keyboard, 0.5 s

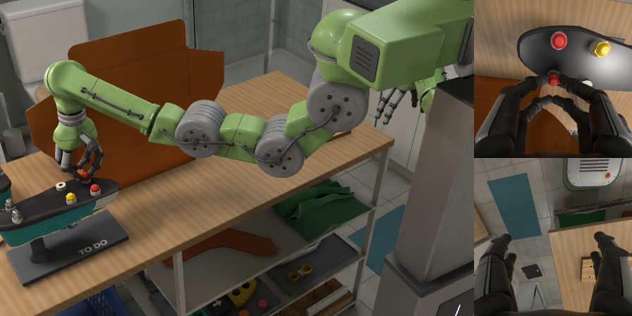R 518 869 1439, 0 100 0, -88 0 -47, 126, tips 18 -74 147, 18 74 147, -18 74 147, -18 -74 147. L -367 797 1035, -5 100 5, -75 0 -67, 13, tips 19 15 146, 18 -14 146, -18 -6 144, -18 6 143. Base. Camera 982, 1 59 81, 100 -1 0

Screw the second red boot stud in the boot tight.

L> d17 w2 e63 x13
